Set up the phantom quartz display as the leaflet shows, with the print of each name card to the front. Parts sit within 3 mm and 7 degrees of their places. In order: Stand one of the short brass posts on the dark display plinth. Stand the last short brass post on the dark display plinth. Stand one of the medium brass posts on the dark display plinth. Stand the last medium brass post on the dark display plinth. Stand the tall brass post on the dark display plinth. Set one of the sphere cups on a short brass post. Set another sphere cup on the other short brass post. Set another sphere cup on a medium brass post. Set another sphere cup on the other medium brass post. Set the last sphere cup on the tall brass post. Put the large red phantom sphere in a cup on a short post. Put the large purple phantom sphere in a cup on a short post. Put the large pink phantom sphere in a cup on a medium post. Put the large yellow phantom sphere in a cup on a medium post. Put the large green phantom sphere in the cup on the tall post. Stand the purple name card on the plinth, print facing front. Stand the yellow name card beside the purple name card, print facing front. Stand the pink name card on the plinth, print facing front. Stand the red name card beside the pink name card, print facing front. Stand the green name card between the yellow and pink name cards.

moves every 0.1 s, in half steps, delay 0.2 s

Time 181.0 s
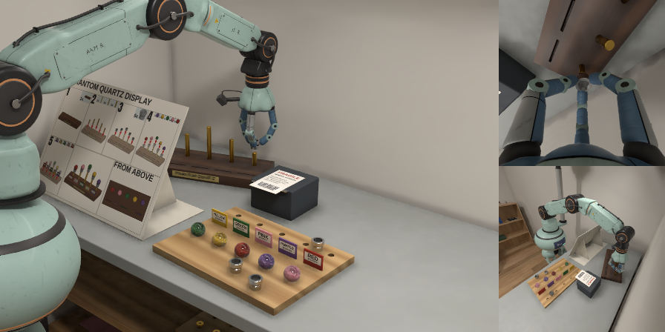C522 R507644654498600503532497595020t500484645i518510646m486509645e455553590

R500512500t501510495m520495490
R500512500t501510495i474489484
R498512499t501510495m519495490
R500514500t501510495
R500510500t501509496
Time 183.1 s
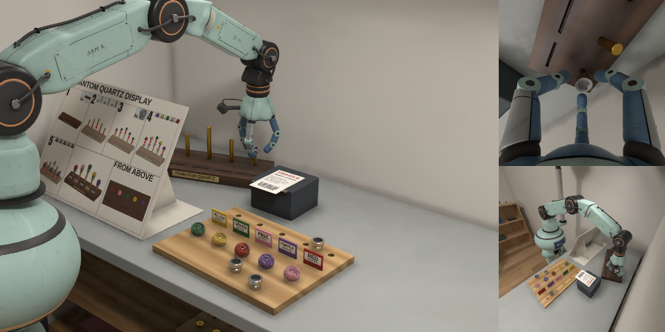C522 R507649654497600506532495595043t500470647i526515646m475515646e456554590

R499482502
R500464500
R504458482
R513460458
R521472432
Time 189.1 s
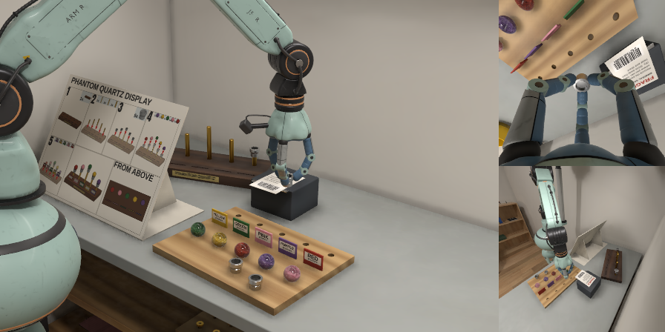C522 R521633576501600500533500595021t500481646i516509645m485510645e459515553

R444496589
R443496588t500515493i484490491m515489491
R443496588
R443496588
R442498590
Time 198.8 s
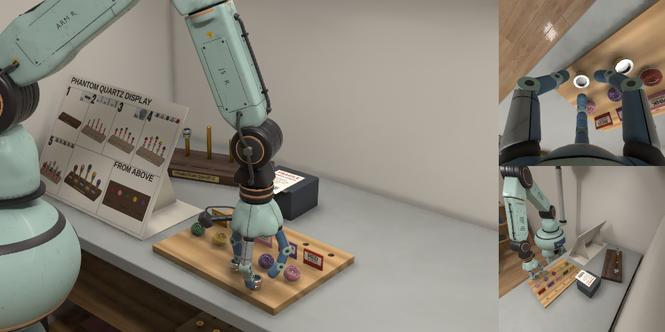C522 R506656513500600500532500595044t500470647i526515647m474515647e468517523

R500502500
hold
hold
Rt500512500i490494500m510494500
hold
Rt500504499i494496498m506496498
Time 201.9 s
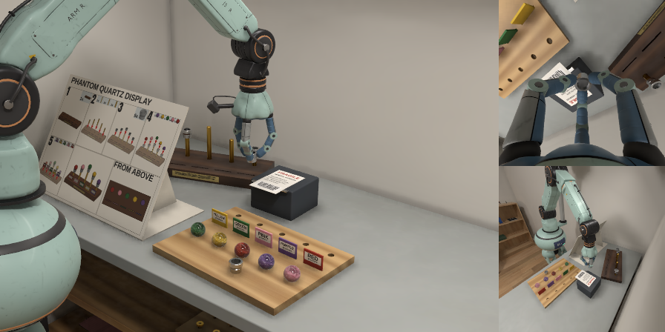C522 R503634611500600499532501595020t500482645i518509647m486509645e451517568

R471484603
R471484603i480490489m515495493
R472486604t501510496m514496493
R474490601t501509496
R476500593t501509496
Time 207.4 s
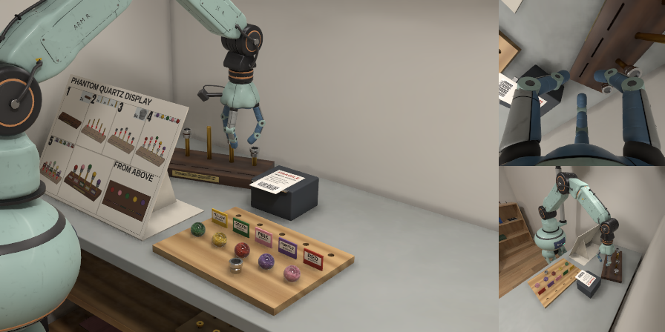C522 R497636633497600503536498593043t500471647i526515646m475515647e449527581

R521504395497508501500
R518506393498508499500
R513504393498506499500
R509504393496506498500
R506504394496508498500
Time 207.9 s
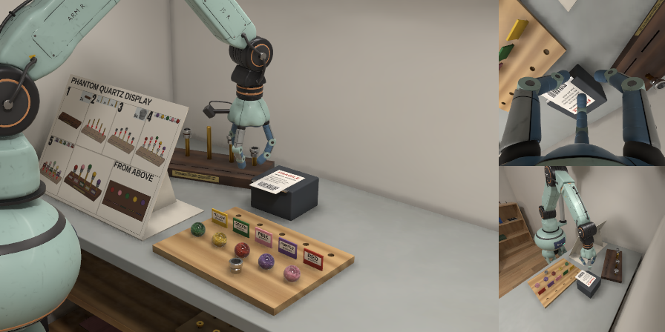C522 R502638604498600503542498591043t500471647i526515646m475515647e451517567

R502504393498508499500
R500504394498508499500
R495506394498508499500
R493506395498506499500
R489506393496506500500
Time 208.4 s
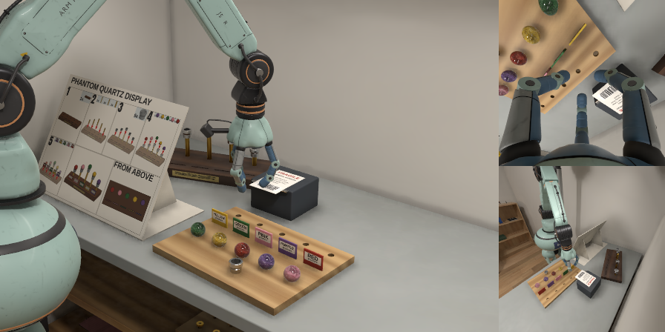C522 R502639575499600502548499587043t500471647i526515646m475515647e452510554

R486504394496506500500
R486504394498506499500
R487508392498506499500
R489514397
R490528413498504499500
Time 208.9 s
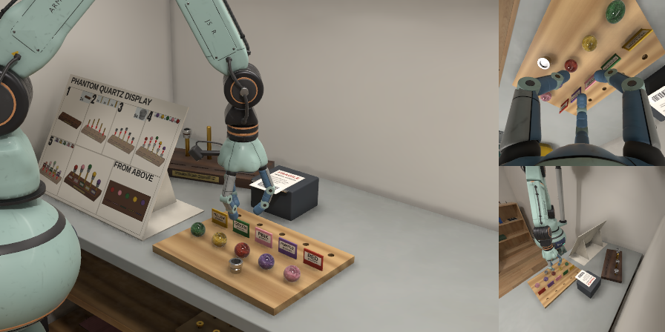C522 R499640545500600501554499584043t500471647i526515646m475515647e453505541

R493538437
R495544464497502501500
R498542486
R499526497
hold
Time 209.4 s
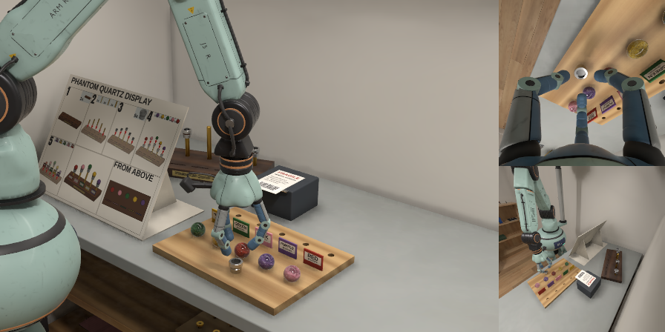C522 R496650528500600501556500583043t500471647i526515646m475515647e459508532

hold
R500500500
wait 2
R502514501500510500500
R502530501500518500500
R500532500500512500500
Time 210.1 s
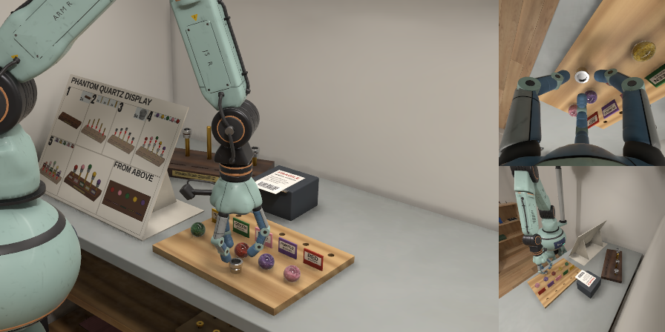C522 R496652527500600500556500583043t500471647i526515646m475515647e461511532

R500524500
R500514500
hold
hold
hold
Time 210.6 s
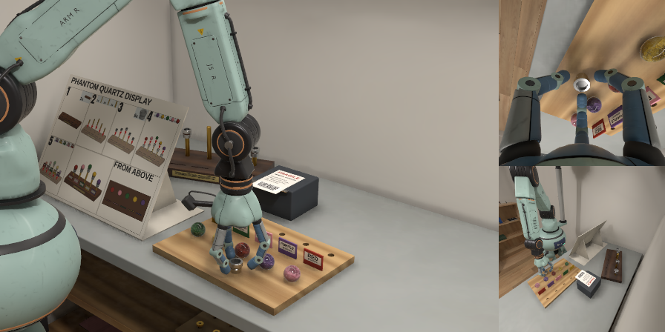C522 R496658527500600500563500578043t500471647i526515646m475515647e466516532

Rt500511500i490494500m510494500
hold
Rt500505500i491495500m505497500
Rt500503500m503498500
Rt500506498i494496497m508496497
Rt500512495i488493493m515492492
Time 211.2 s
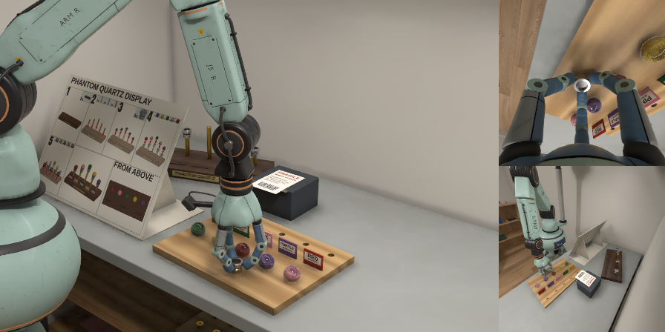C522 R496658527500600500563500578025t500479647i518510647m482510647e466516532

R501488503t500512494i485492491m516491491
R500470509t500508496i491495495m510494494
R501458529500498500500t500507497i492496496m508494496
R504454557i492495496m508494495
R505458582500496500500t500509496i490494495m510493494
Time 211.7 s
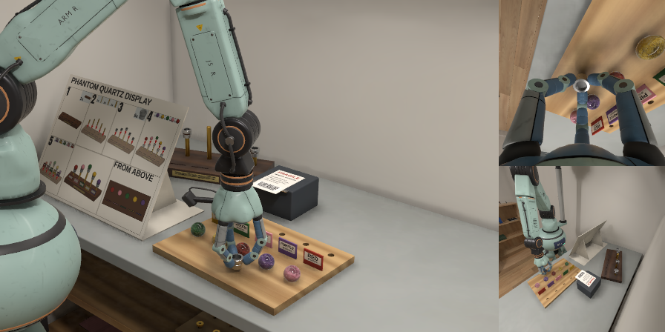C522 R497655528500600500563500578021t500481646i516509646m485510646e463513533

R506470598500494500500
R507476605500494500500
R507480605502494501500t500511495i488493494m512492494
R509480606502492501500t500512494i486492492m514491492
R507480605502492501500t500514493i484491491m516489491
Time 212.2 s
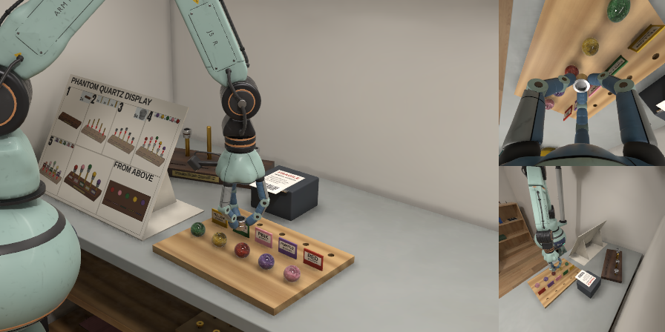C522 R498646550500600499559501581022t500481646i516509646m484510646e455508544

R506480605502492501500t500515493i484490491m517489490
R506482603502490501500i483489490m518488489
R508482604503490499500
R507480607501492498500t500513494i486491492m515489491
R506480605500492500500t500511495i489493494m511491493
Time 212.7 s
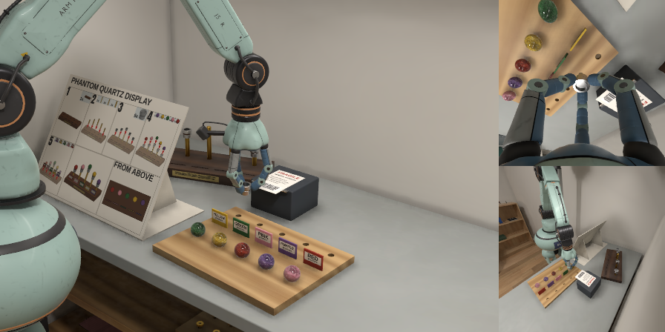C522 R500640579500600499553501585021t500481646i516510645m485510646e452510556

R505480606502490501500
R499480604502490501500i488492494m512490493
R494480606502492501500t500514493i486491492m515489491
R487482602503492499500t500512495i488492494m513490493
R478480602501492498500i489492494m512491493
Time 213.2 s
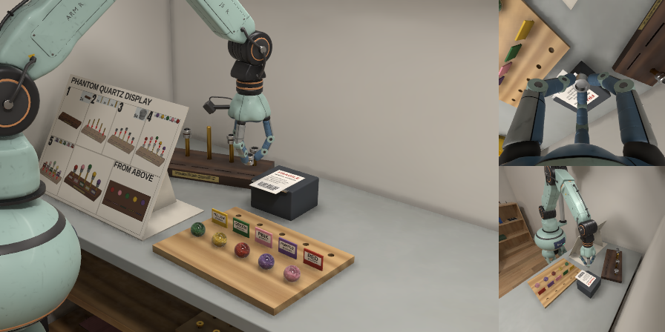C522 R502634609500600499545501589021t500481646i516510645m485510646e450517568

R468480600500492500500
R461482596502492501500
R454482591503492499500m512491494
R444482589502492501500t500511495m511491494
R437482585500494500500i490493495
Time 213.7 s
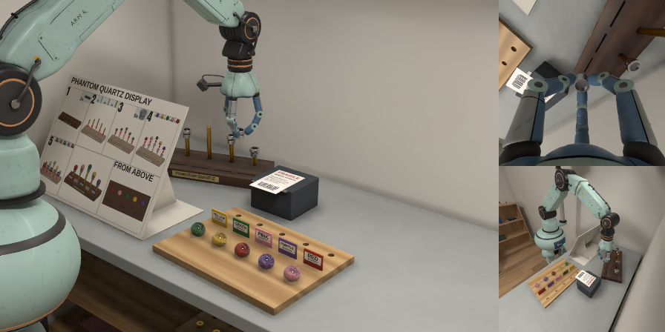C522 R495629637500600499538501592021t500481646i516509645m485510646e446524580

R436486583500496500500
R447490570502496501500
R457498557
R471510537
R485526517
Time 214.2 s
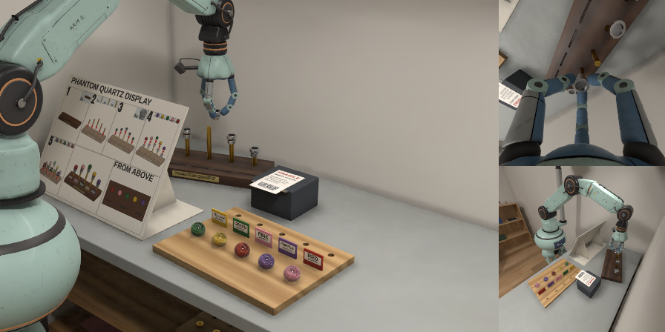C522 R480625660500600499533501594021t500481646i516509646m484509646e439531591

R495524506
R500514500
hold
hold
R500498500
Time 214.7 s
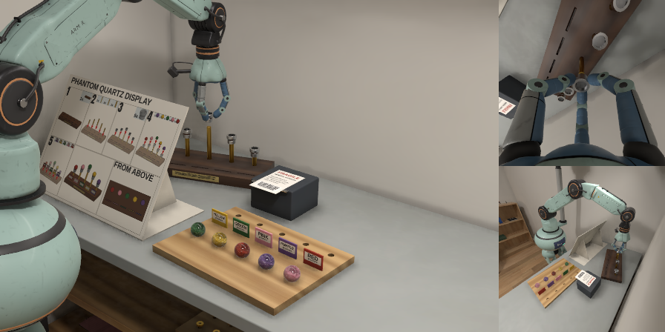C522 R476629665500600500533500594021t500481646i516509646m484509646e437535594

hold
hold
R499508502495498497500
R500514504491498496500i491493495m510490494
R498516504493500497500
R500514500
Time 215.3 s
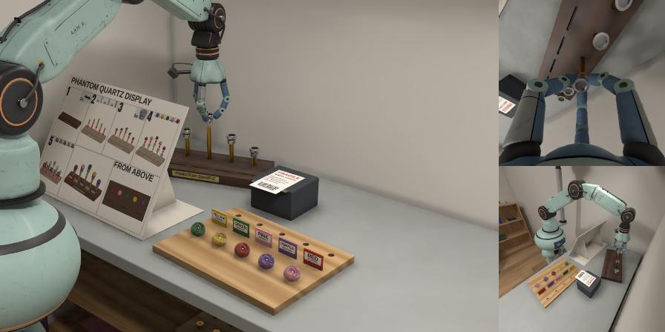C522 R476630665501600498532502595021t500481646i516509646m484509646e437536595

R500512500
R500512500
R500512500
R500512500
hold
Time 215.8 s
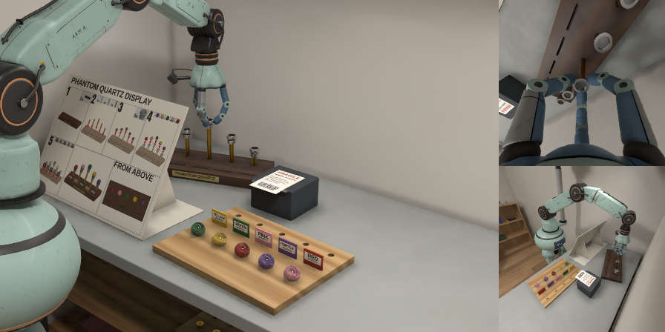C522 R476634665502600495532504595021t500481646i516509645m484509646e437540597

R500502500
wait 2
Rt500506497i496496498m505495497
Rt500500499i499500500m501500500
Rt500498500i502501500m498501500
Rt500496500i504502500m496502500
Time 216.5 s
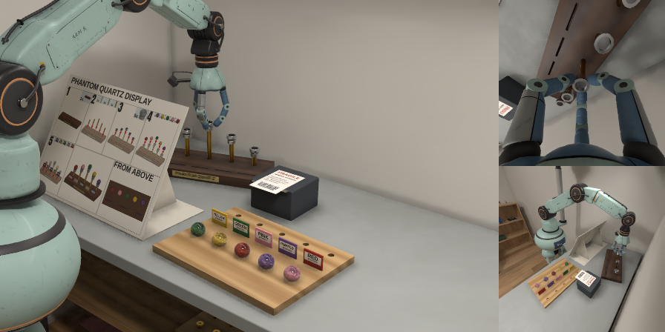C522 R476635665502600496532504595022t500480646i516509646m484509646e437540597

Rt500490500i510506500m490505500
Rt500490500m490506500
Ri507504501
hold
hold
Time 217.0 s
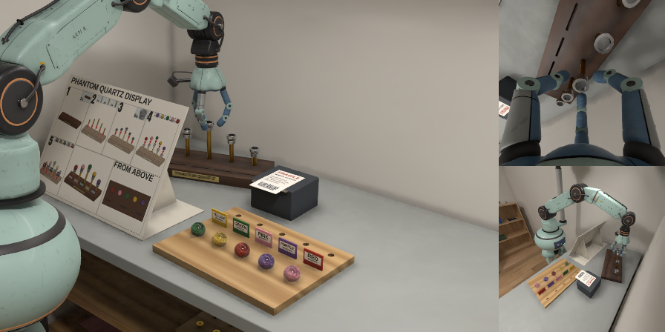C522 R476635665502600496532504595044t500469646i525515646m474515646e437540597

hold
R500498500
hold
R500496500
R500494500
R501482498
R502466496
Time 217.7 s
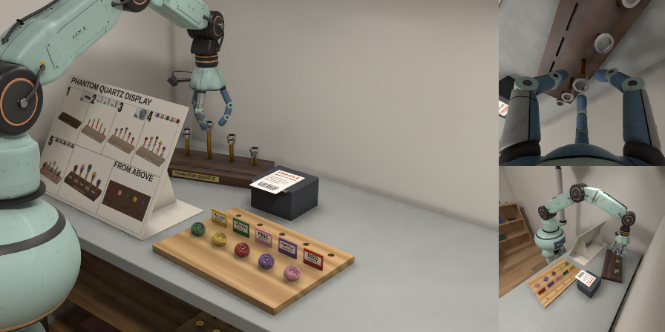C522 R476634665502600495532504595048t500468646i527516647m472516646e437540597

R510460485
R521466466500502500500
R534478443499504502500
R548494423499506502500
R552506414502508501500
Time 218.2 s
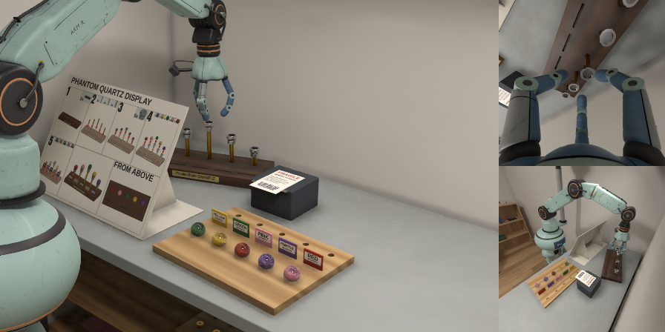C522 R478627662502600496533503594048t500468646i527516647m472516646e438534593

R554512410502508501500
R555516409500508500500
R555518409500508500500
R550516409500508500500
R547516407500508500500
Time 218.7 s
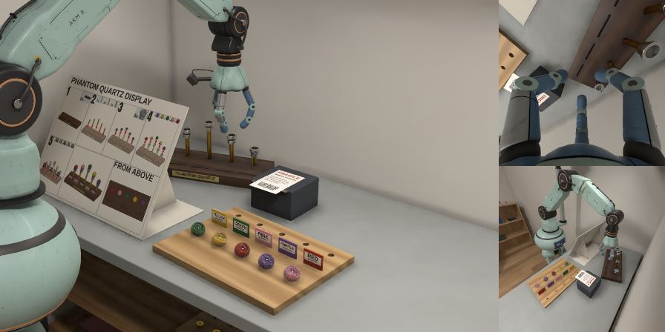C522 R492628638501600497539502592048t500468646i527516647m472516646e444523581

R540516402500510500500
R534516401500510500500
R527516398500510500500
R518518398500510500500
R510518394500510500500
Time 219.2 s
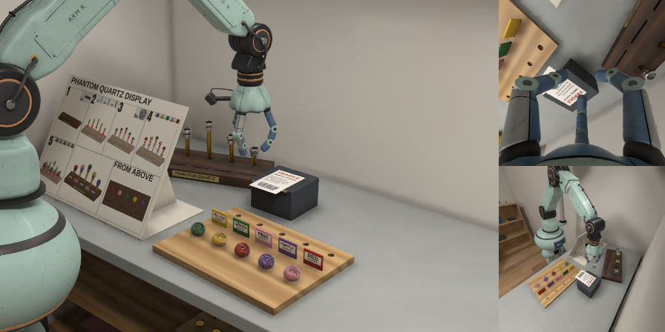C522 R504633611500600498547502588048t500468646i527516647m472516646e450518570

R502518393500510500500
R496516396500510500500
R490516396500508500500
R485516396500508500500
R485516396500508500500
